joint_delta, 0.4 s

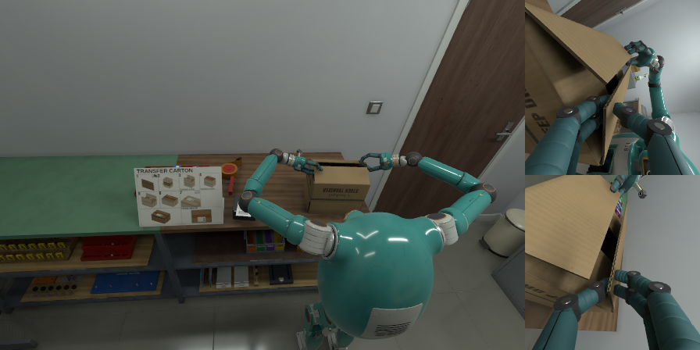R joints 64 83 -47 114 112 -31 1, 517 -154 266, 49 75 -44, 52 15 84, 0, tips 0 -7 145, 12 9 146, -12 7 146. L joints 67 60 -45 86 145 -68 88, 481 87 258, -15 -94 -31, -40 -23 89, 0, tips 0 8 145, 12 -7 146, -12 -7 146. Torso joints 481. Base. Camera -536 518 1135, 75 -11 -66, -11 -99 4

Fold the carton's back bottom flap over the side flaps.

R517498489483526481497501t500519490i500482491m500484492 L471509535536494524440501t500480489i500512494m500516491 T499 B500500500
